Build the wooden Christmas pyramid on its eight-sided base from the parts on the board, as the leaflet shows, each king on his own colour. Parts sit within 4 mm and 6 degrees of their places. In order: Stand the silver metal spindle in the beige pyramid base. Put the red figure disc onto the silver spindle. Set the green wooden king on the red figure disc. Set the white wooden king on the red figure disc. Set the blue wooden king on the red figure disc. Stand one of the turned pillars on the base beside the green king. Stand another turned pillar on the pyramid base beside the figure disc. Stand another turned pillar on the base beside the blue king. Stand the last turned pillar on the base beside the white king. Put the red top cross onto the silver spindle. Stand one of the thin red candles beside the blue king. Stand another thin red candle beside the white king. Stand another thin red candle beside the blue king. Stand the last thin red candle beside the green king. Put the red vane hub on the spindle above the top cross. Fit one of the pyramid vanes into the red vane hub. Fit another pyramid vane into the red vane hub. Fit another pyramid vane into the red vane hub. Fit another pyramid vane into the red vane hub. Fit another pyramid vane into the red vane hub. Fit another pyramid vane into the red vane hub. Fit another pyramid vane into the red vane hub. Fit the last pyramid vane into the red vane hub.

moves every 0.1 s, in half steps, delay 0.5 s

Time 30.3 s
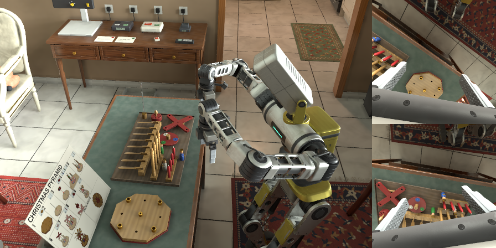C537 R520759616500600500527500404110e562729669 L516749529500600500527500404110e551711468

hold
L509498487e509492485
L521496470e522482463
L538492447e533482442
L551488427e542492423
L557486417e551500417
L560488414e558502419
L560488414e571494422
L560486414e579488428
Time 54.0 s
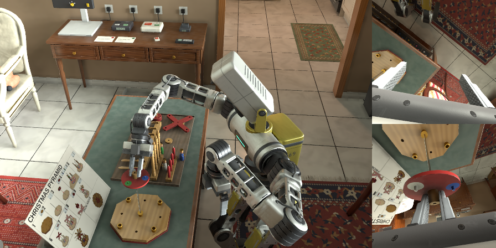C537 R444760508486576437598500479021e478718609 L520741459500600500530500405110e565714410

R500516500
R502536501
R502556501e496520501
R500570502e496522499
R500580500e495526497
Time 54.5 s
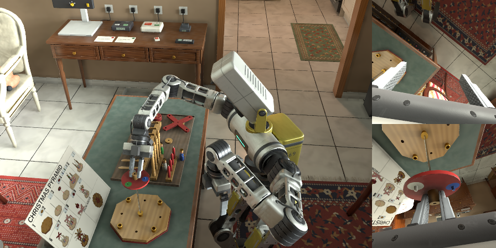C537 R444761508486576437598500479021e478718609 L520741459500600500530500405110e565714410

R500586500
R500588500
R500588500
R500588502
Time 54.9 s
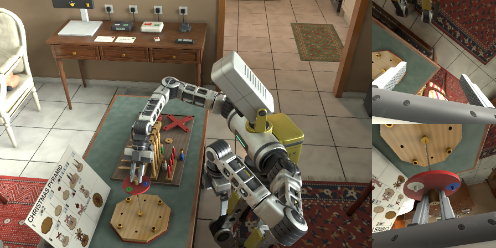C537 R444770508486576437598500479021e477721610 L520741459500600500530500405110e565714410

R500586502e497538488
R500574500e496528483
R500558500
R500540500
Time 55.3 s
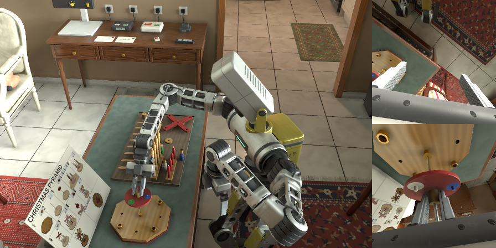C537 R444789508486577437598500479021e476728608 L520741459500600500530500405110e565714410

R500524500
R500512500
hold
hold
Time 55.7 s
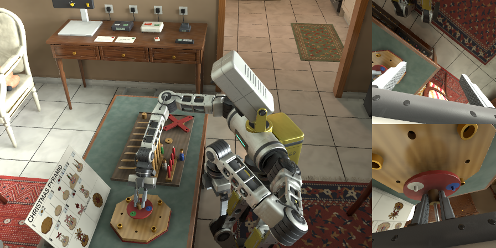C537 R444805508486576437598500479021e475737605 L520741459500600500530500405110e565714410

R499502502500500500514
hold
R500500500
hold
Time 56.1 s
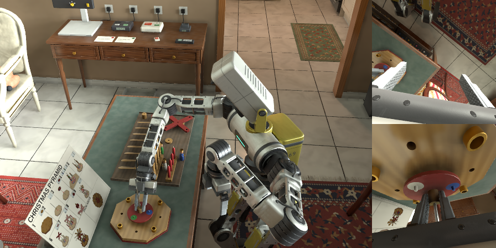C537 R444811508486576437598500479021e475740604 L520741459500600500530500405110e565714410

hold
hold
R503482514
R507462527
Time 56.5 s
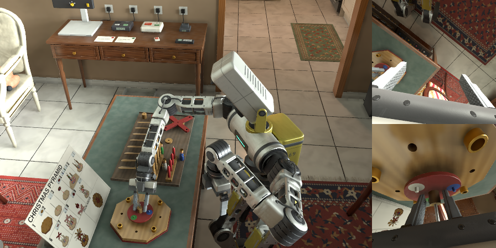C537 R444812508486576437598500479035e475740604 L520741459500600500530500405110e565714410

R507442535
R509424535500502500500
R506404523502502500500e513450534
R504392517504504499500e512444524
R507400544506506499500e526448545
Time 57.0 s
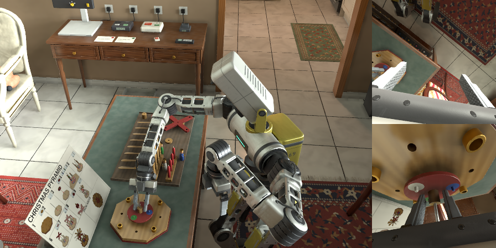C537 R444811508486576437598500479035e475739606 L520741459500600500530500405110e565714410

R516424578507508496500e540468568
R518446603505510497500e555482585
R521468614508512498500
R523484620508512498500
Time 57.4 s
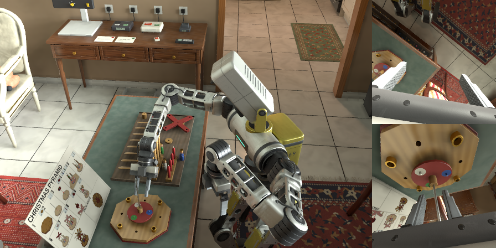C537 R446794516485577437597500478035e478731615 L520741459500600500530500405110e565713410

R523490622507510496500
R524492624507510496500
R523492622507510496500
R523494622509510496500
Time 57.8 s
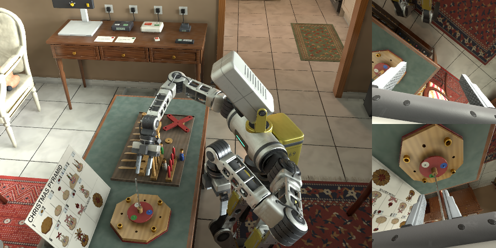C537 R449776531482579442596500471035e487723629 L520741459500600500530500405110e565714410

R523494622509510496503
R522492625507512496500
R524494624507512496500e587542525
R524496624509510496500e574540516
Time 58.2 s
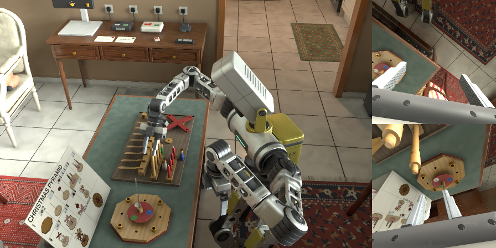C537 R454772558479582447593500463035e505727647 L520741459500600500530500405110e565714410

R521504623509510496500e568538509
R523522620509512494500
R522544608507512494500
R513578573505510497500
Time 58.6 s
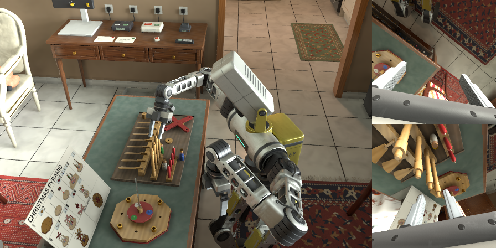C537 R459771581477585453590500457038e525735657 L520741459500600500530500405110e565714410

R505604536505506497500e531512498
R496610507e510506499
R489600490502502500500e492498500
R490578484e486494502
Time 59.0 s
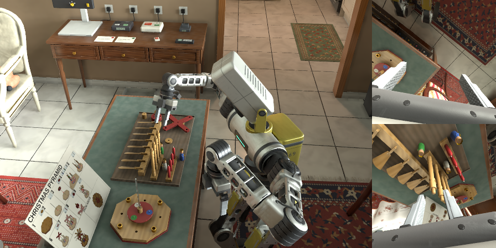C537 R464770607476588460586500449038e541744660 L520741459500600500530500405110e565714410

R490554484
R494528491
hold
hold
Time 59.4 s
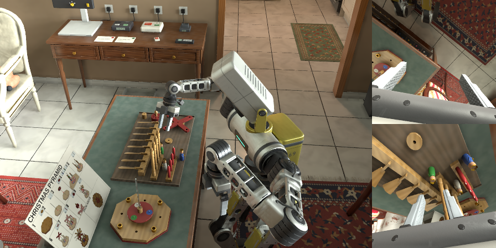C537 R466792620477590464583499444038e548746660 L520741459500600500530500405110e565714410

hold
R496512493
R491526488
R489532488
